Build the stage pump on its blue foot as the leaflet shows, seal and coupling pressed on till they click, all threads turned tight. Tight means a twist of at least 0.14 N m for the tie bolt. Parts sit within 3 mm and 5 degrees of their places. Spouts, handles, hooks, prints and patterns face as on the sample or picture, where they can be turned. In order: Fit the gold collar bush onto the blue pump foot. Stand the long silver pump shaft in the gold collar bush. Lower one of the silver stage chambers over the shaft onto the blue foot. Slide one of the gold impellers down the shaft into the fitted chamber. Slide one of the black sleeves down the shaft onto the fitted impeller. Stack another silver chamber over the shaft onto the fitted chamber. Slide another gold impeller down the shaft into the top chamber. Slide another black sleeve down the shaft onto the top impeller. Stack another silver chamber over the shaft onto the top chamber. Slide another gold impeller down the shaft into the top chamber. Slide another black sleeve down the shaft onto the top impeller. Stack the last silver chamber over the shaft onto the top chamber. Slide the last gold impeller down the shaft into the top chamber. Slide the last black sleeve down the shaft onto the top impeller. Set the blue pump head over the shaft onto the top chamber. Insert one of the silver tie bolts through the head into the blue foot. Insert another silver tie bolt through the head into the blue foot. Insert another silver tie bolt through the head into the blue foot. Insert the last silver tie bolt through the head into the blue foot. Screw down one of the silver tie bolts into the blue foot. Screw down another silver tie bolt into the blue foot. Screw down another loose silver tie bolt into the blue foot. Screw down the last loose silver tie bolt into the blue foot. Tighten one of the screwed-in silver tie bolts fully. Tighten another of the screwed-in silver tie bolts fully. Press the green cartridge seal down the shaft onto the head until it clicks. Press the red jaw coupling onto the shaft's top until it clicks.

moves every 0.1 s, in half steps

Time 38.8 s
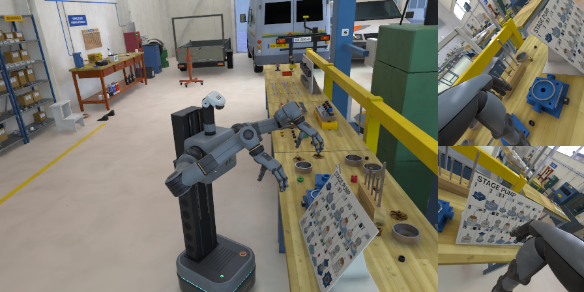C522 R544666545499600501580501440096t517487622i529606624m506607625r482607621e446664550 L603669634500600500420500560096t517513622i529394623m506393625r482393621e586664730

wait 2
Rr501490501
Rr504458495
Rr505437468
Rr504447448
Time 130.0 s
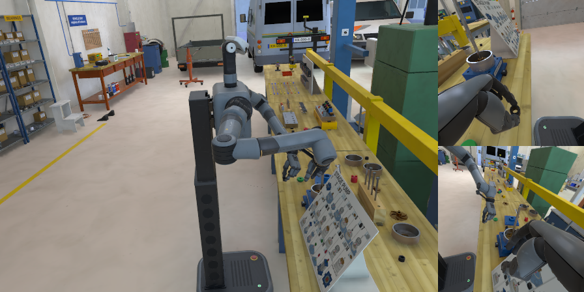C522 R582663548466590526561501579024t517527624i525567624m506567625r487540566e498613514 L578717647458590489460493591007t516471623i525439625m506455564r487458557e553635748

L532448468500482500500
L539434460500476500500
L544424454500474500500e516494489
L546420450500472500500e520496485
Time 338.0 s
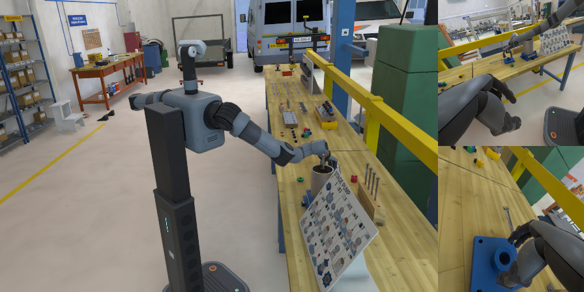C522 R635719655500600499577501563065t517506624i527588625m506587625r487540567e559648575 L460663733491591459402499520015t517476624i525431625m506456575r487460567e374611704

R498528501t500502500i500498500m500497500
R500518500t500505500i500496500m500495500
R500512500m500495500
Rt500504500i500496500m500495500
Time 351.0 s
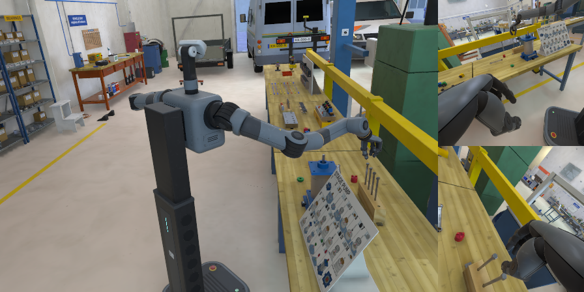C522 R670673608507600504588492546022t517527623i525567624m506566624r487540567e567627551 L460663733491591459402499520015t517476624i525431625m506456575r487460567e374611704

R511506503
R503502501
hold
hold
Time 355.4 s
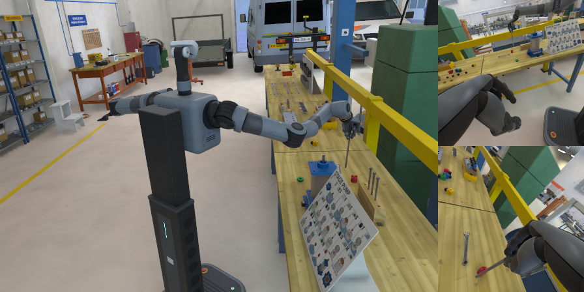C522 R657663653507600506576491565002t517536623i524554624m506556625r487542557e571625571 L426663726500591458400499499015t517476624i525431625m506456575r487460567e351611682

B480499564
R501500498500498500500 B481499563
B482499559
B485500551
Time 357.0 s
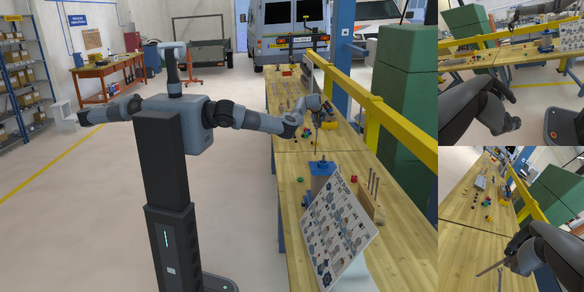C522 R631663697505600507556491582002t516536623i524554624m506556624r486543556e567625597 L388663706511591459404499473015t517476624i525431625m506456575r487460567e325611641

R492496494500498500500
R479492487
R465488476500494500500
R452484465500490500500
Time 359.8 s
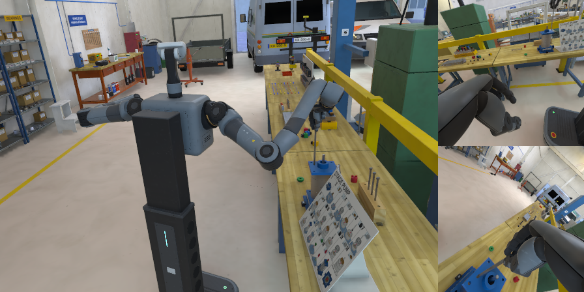C522 R599626590502599511484489598002t517536623i524554624m506556624r486543556e539628528 L388663706511591459404499473015t517476624i525431625m506456575r487460567e325611641

R515506479
R506508492
R502508498
R500504500
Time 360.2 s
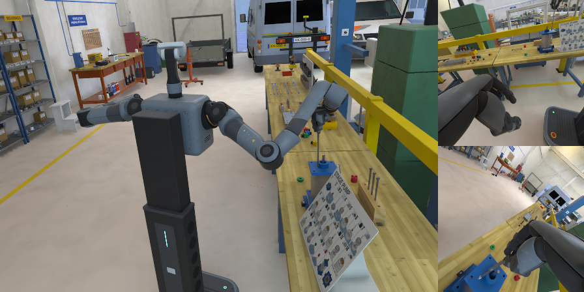C522 R601628588501599511484489598002t518536623i524554624m506555624r486543556e539628528 L388663706511591459404499473015t517476624i525431625m506456575r487460567e325611641

hold
hold
hold
Rt502527487i499486493
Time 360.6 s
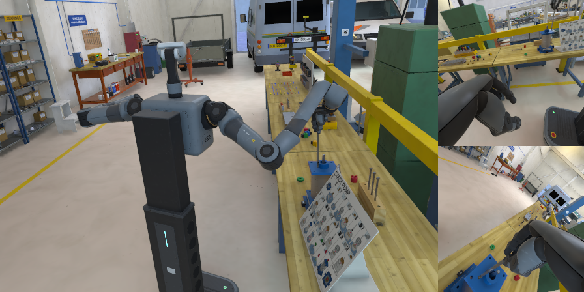C522 R601628588502599511484489598002t518536623i524554624m506555624r486543556e539628528 L388663706511591459404499473015t517476624i525431625m506456575r487460567e325611641

hold
R498498502
hold
hold
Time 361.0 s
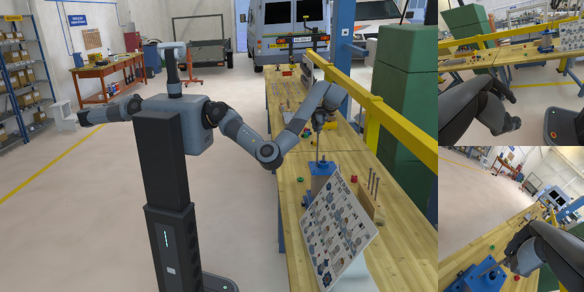C522 R601628589502599511484489598002t517536623i524554624m506555624r486543556e539628528 L388663706511591459404499473015t517476624i525431625m506456575r487460567e325611641

hold
R498502498
R496504498
R490506497498500500500
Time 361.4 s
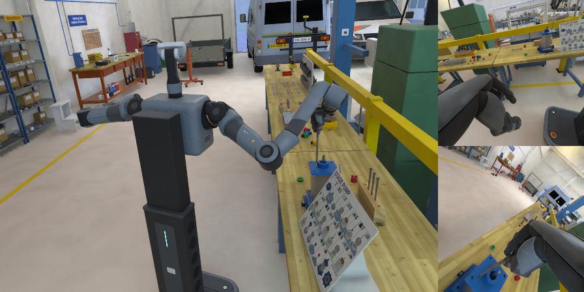C522 R600628588502599511484489598002t517536623i524554624m506555624r486543556e539628528 L388663706511591459404499473015t517476624i525431625m506456575r487460567e325611641

R486508497
R488510497496500500500
R492510496
R494510498
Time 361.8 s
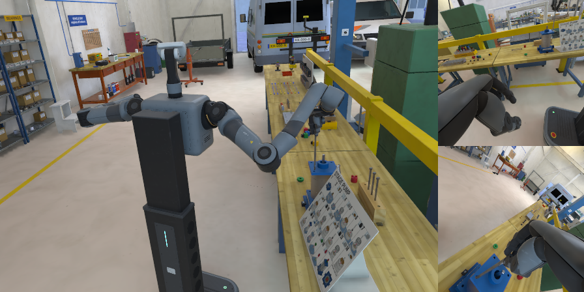C522 R598630587501600509484492598002t517536623i524554624m506555624r486543556e537629527 L388663706511591459404499473015t517476624i525431625m506456575r487460567e325611641

R498510500500500502500
R500510500
R500510500
R500506500
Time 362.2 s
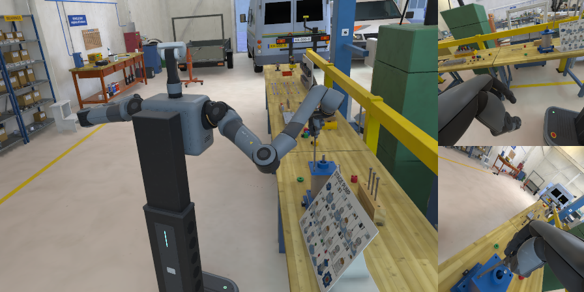C522 R598633588500600509484491598002t517536623i524554624m506555624r486543556e536630527 L388663706511591459404499473015t517476624i525431625m506456575r487460567e325611641

R500504500
hold
hold
hold
R500502500
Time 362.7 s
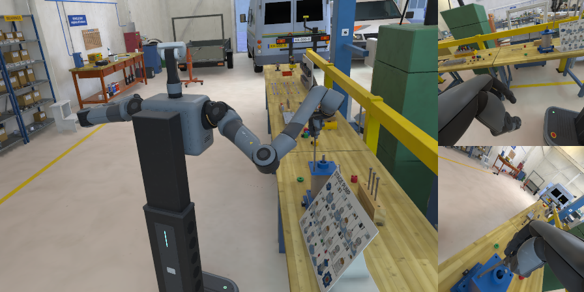C522 R598633588501600509484491598002t517536623i524554624m506555624r486543556e536630527 L388663706511591459404499473015t517476624i525431625m506456575r487460567e325611641

R500508498
R500524498
R500542500
R500562500
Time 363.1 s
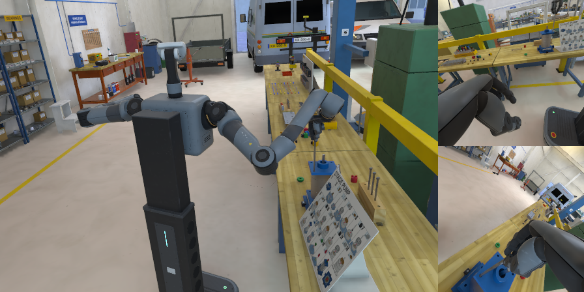C522 R598638587500600509484491598002t517536623i524554624m506555624r486543556e534633526 L388663706511591459404499473015t517476624i525431625m506456575r487460567e325611641

R500576500
R500586498
R502586498e474522500
R502580500t503527488i499487495m500483490e478518499
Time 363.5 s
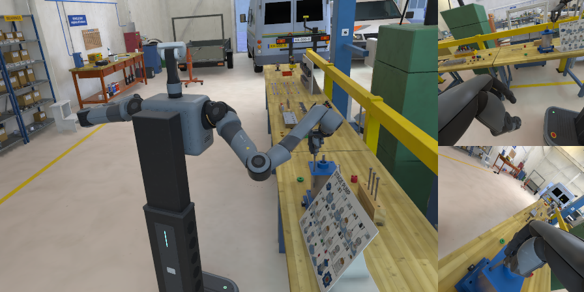C522 R598656587500600509484491598002t517536623i524554624m506555624r486543556e529638527 L388663706511591459404499473015t517476624i525431625m506456575r487460567e325611641

R500570500
R500554500
R500534500
R500518500
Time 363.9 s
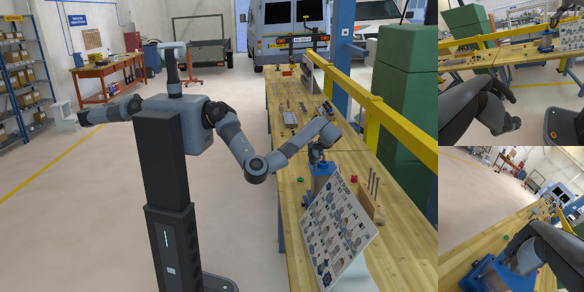C522 R598668587500600509484491598002t517536623i524554624m506555624r486543556e526641527 L388663706511591459404499473015t517476624i525431625m506456575r487460567e325611641

R500508500
hold
hold
hold
R500502500
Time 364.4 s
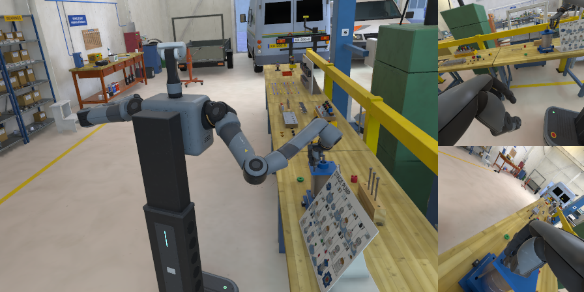C522 R598669587500600509484491598002t517536623i524554624m506555624r486543556e526642527 L388663706511591459404499473015t517476624i525431625m506456575r487460567e325611641

R500504498
R500508498
R500512500
R500514500498500502500
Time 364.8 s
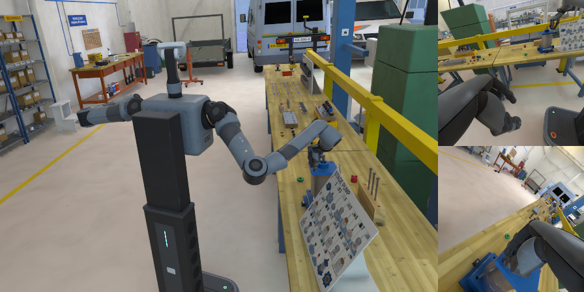C522 R598672587500600509484491598002t517536623i524554624m506555624r486543556e525642528 L388663706511591459404499473015t517476624i525431625m506456575r487460567e325611641

R500512500
R500510498
R500508498
hold
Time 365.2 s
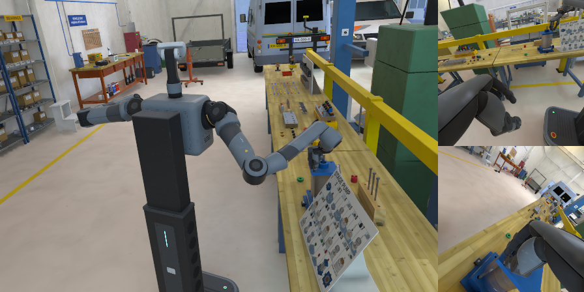C522 R598673587500600508484492598002t517536623i524554624m506555624r486543556e525643528 L388663706511591459404499473015t517476624i525431625m506456575r487460567e325611641

R498506498
hold
R500506498
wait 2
R500504498
R500502498
R500498498
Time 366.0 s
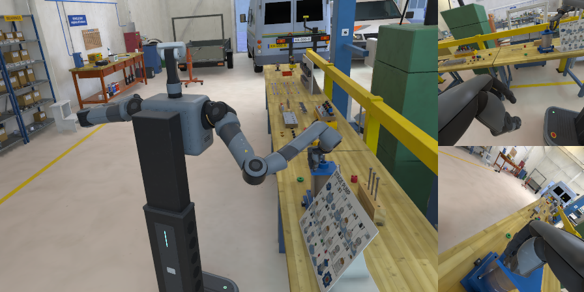C522 R598673587500600508484492598002t517536623i524554624m506555624r486543556e525643528 L388663706511591459404499473015t517476624i525431625m506456575r487460567e325611641

R500494498
R500492498
R500492500
R500494500
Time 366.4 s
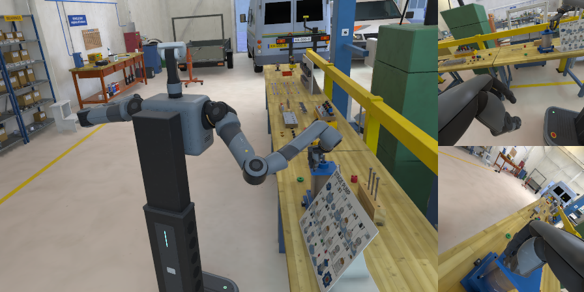C522 R598672587500600508484492598002t517536623i524554624m506555624r486543556e525642528 L388663706511591459404499473015t517476624i525431625m506456575r487460567e325611641

hold
hold
hold
hold
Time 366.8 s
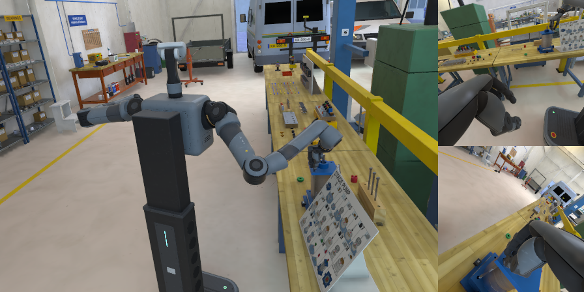C522 R598672587500600508484492598002t517536623i524554624m506555624r486543556e526642528 L388663706511591459404499473015t517476624i525431625m506456575r487460567e325611641

hold
R500498500500500502500
R500498500498500502500
R500500500498500502500
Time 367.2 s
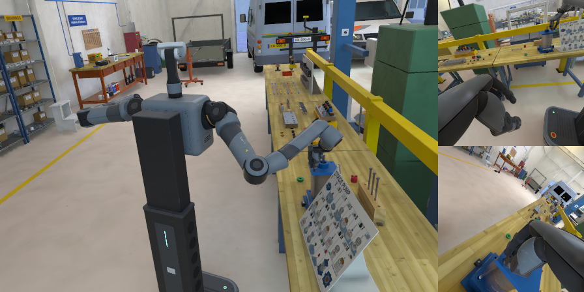C522 R598672587498600508484492598002t517536623i524554624m506555624r486543556e526642528 L388663706511591459404499473015t517476624i525431625m506456575r487460567e325611641

R500500500
hold
R500498500498500500500
hold
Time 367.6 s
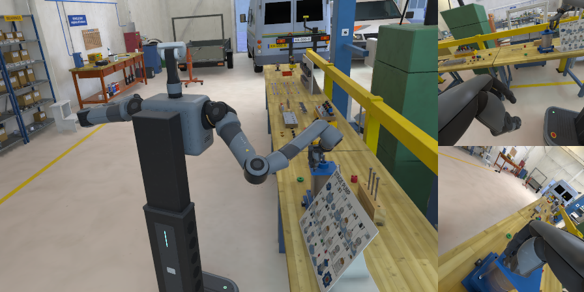C522 R598672587498600507484493598002t517536623i524554624m506555624r486543556e527642528 L388663706511591459404499473015t517476624i525431625m506456575r487460567e325611641

R500500500
hold
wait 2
R500500500t502526489i499486494
R500502500502500502500
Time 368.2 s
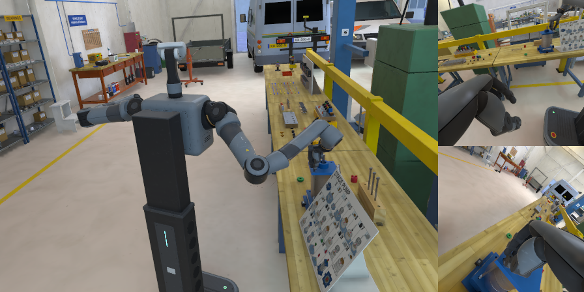C522 R598672587498600507484493598002t517536623i524554624m506555624r486543556e527642528 L388663706511591459404499473015t517476624i525431625m506456575r487460567e325611641

R500504500
R500506500
R500508500
R500508500
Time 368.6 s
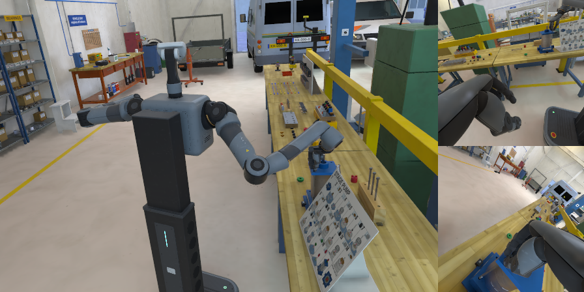C522 R598673587497600508484492598002t516535623i524553624m506555624r486543556e527642528 L388663706511591459404499473015t517476624i525431625m506456575r487460567e325611641

hold
Rt504527488i499488494
R500500500
hold
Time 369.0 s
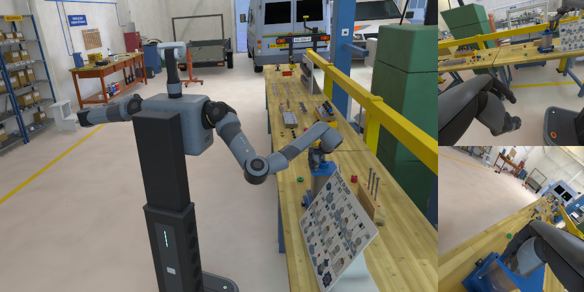C522 R598674587497600508484492598002t516535623i524553624m506555624r486543556e526642528 L388663706511591459404499473015t517476624i525431625m506456575r487460567e325611641

hold
R500502500t505532485i499485493m500481488
Rt505535482i499484492m500480487
R500504500t506537481i498482491m500478486
R500504500t504529488i499486494m500483491
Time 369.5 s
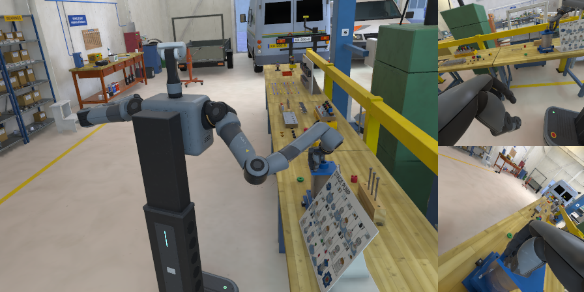C522 R598675587497600507484492598001t516536623i524553624m506555624r486543556e526643528 L388663706511591459404499473015t517476624i525431625m506456575r487460567e325611641

Rt501510497i500495498m500494497
Rt500499500i500501500m500501500
Rt500499500i500501500
Rt500498500i500502500m500501500
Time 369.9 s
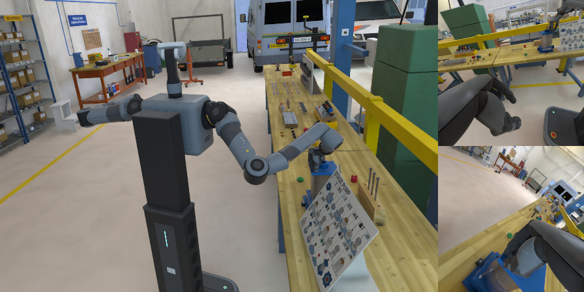C522 R598675587497600508484492598006t516534623i524555624m506557624r486543556e526643528 L388663706511591459404499473015t517476624i525431625m506456575r487460567e325611641

Rt500498499i500502499m500501499
Rt500495500i501508500m500506500r500499502
Rt501495500i501510500m500507499r500499505
Rt501497501i501510501m500507500r500499505
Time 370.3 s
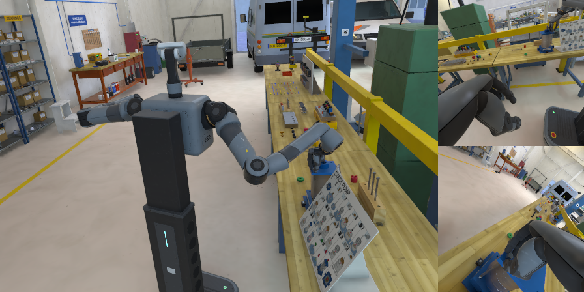C522 R598675587497600508484492598015t516530623i525561624m506562624r487542558e526643528 L388663706511591459404499473015t517476624i525431625m506456575r487460567e325611641

Rr500499505
Ri500501501m500501501r500499505
R500498500t500501500i500498500m500499501r500499505
R500492500r500499504
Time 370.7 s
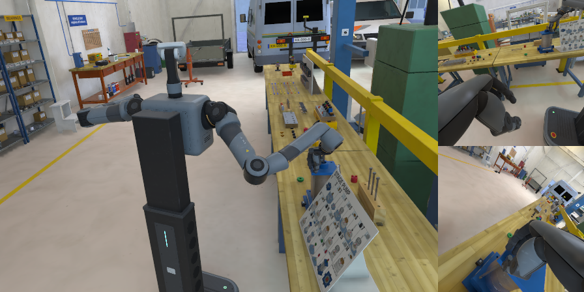C522 R598675587497600508484492598020t517529624i525566625m506566625r487541564e526643528 L388663706511591459404499473015t517476624i525431625m506456575r487460567e325611641

R500476500m500499500
R498460500
R498440500
R500426500
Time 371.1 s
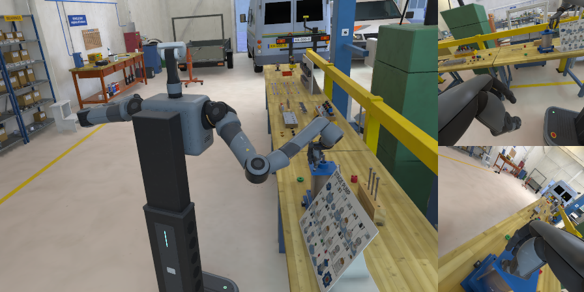C522 R598666587497600508484492598019t517529624i525564624m506565625r487540567e528641528 L388663706511591459404499473015t517476624i525431625m506456575r487460567e325611641

R500436500
R500456498
R500478500
R500494500
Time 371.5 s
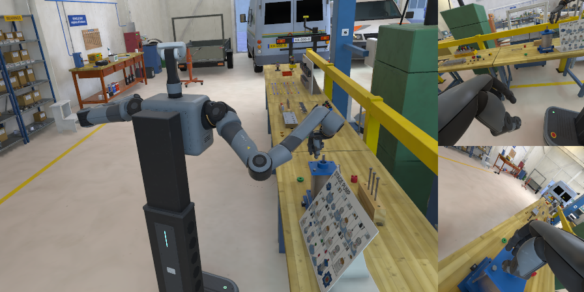C522 R598656587497600507484492598019t517529624i525564624m506565625r487540567e530638527 L388663706511591459404499473015t517476624i525431625m506456575r487460567e325611641

hold
hold
R504494500500504500500t500498500i500502500m500502500
R508488500500508500500
R524486499500516500500
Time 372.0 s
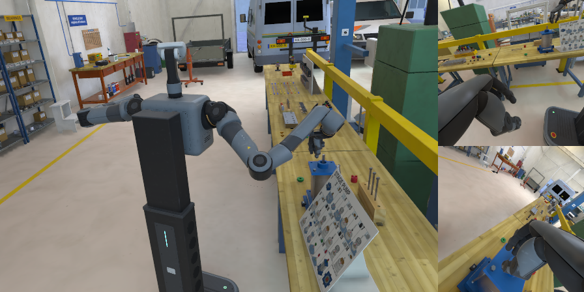C522 R599655587497600508487492599021t517528624i525566624m506566625r487540567e531638527 L388663706511591459404499473015t517476624i525431625m506456575r487460567e325611641

R540486498500526500500
R560490497500532498500
R574494496500536498500e525486509
R580498495500538500500e529484510
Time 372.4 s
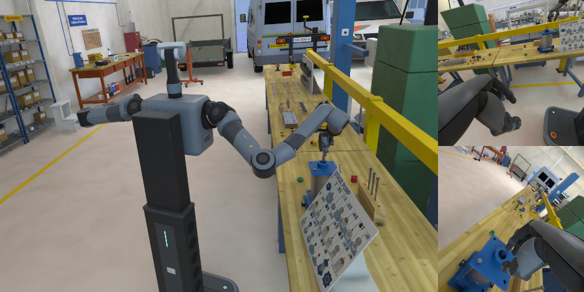C522 R611653587499600508509492599022t517527624i525566624m506566625r487540567e535636529 L388663706511591459404499473015t517476624i525431625m506456575r487460567e325611641

R582500495500538498500
R582500497500536498500
R582500497502536498500
R582504495500538498500
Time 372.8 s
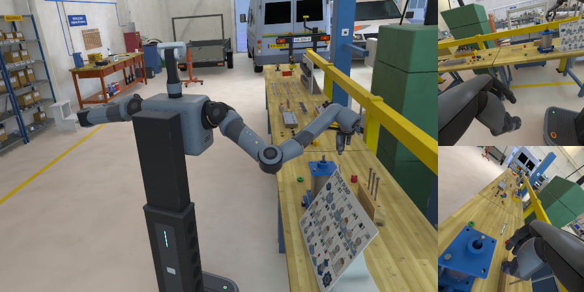C522 R628653586501600508535492593023t517527624i525566624m506566625r487540567e542633533 L388663706511591459404499473015t517476624i525431625m506456575r487460567e325611641

R582508495500538496500
R578518497500538496500
R574530496500538498500
R570540496500538498500
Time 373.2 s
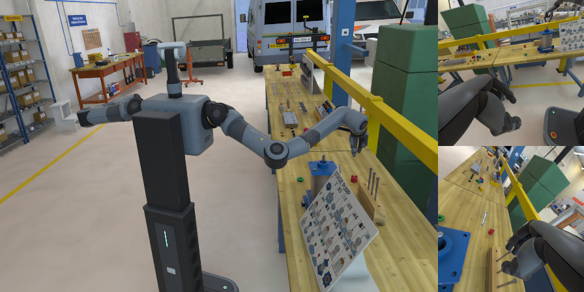C522 R645657585504600507560492580023t517527624i525566624m506566625r487540567e548631538 L388663706511591459404499473015t517476624i525431625m506456575r487460567e325611641

R568544498500538498500
R568548498500538498500
R568548496500538496500
R560544499500534496500
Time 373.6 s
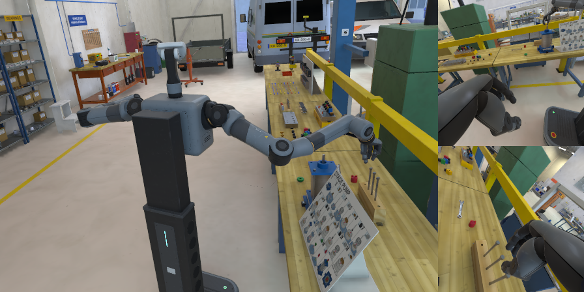C522 R660666584506600506579492560023t517527624i525566624m506566625r487540567e553632545 L388663706511591459404499473015t517476624i525431625m506456575r487460567e325611641

R552538499500530498500
R536526498500522498500
R522516499498514498500
R510508499
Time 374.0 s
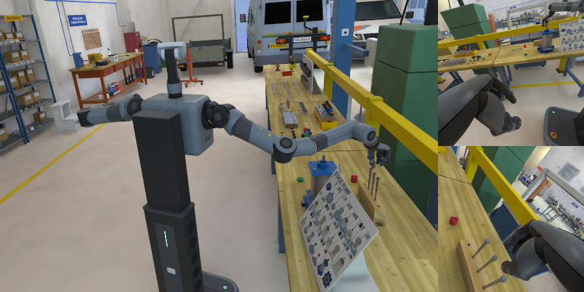C522 R668672584508600504588491546023t517527624i525566624m506566625r487540567e557632551 L388663706511591459404499473015t517476624i525431625m506456575r487460567e325611641

hold
hold
hold
R500506504
R499514510
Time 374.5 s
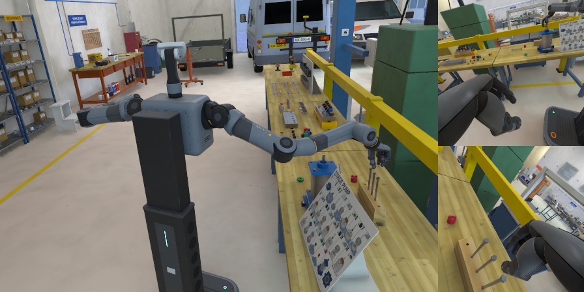C522 R669673584508600503589491546023t517527624i525566624m506566625r487540567e557632552 L388663706511591459404499473015t517476624i525431625m506456575r487460567e325611641

R497524516502498500500
R495530520
R497532516
R499532510
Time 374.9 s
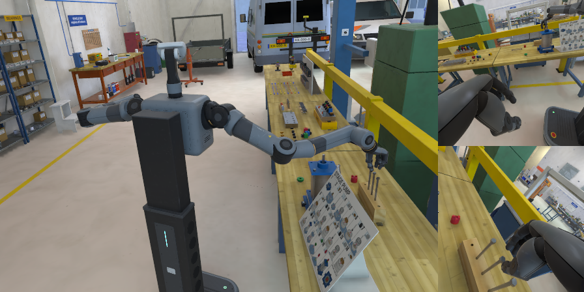C522 R668679587508600504588491546023t517527624i525566624m506566625r487540567e556635554 L388663706511591459404499473015t517476624i525431625m506456575r487460567e325611641

R498528506
R498524502t500503500i500498500m500497500
R500516500t500506500i500496500m500495500
R500512498m500495500
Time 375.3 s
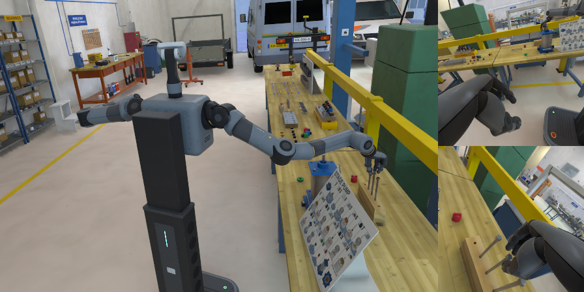C522 R668684588508600504588491546018t517529624i525565624m506564625r487540567e556637555 L388663706511591459404499473015t517476624i525431625m506456575r487460567e325611641

Rt500505500i500496500m500495500
R500502500t500505500i500496500m500495500
Rt500504500i500496500m500495500
Ri500496500m500494500
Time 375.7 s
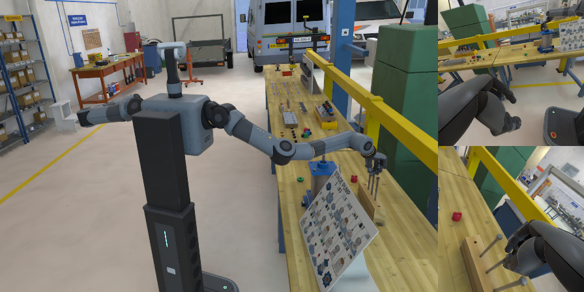C522 R668685588508600504588491546008t517535624i525560625m506559625r487540567e556637555 L388663706511591459404499473015t517476624i525431625m506456575r487460567e325611641

Rt500499499i500495500m500500499
Ri500495500
Ri500495500
R500498500t501509498i500498499m500495499
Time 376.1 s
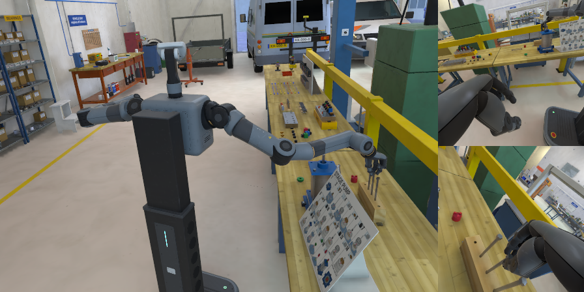C522 R668685588508600504588491546008t517533623i524556625m506559624r487540567e556637555 L388663706511591459404499473015t517476624i525431625m506456575r487460567e325611641

R500492500t502521494i500494497m500489497r500500497
R500480500t502522493i500493496m500489496
R498464500t502521492i499491496m500489495r500500497e501484486
R498446500t502521492i499489496m500488494r500500497
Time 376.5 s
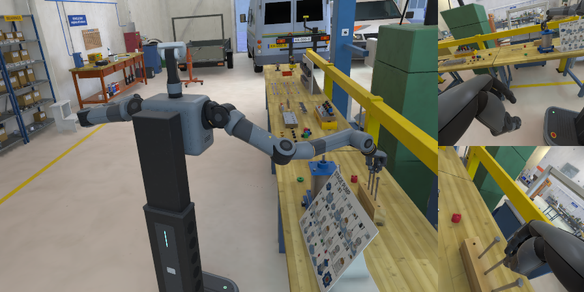C522 R668681588508600504588491546003t517537623i524556624m506557625r487540564e556635554 L388663706511591459404499473015t517476624i525431625m506456575r487460567e325611641

R500432500t503522491i499489496r500500497
R500430500t503525489i499487494m500486492r500500497
R500434500t504528487i499486494m500485492r500500497
R498448500t504529486i499485493m500484491
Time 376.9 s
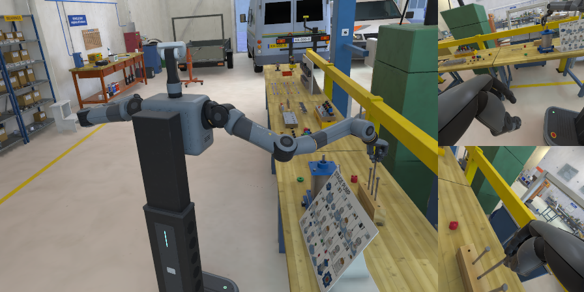C522 R668667588508600504588491546002t517537623i524555624m506556624r487540560e557630551 L388663706511591459404499473015t517476624i525431625m506456575r487460567e325611641

R500466500r500501497
R500484500
hold
Rr500501499
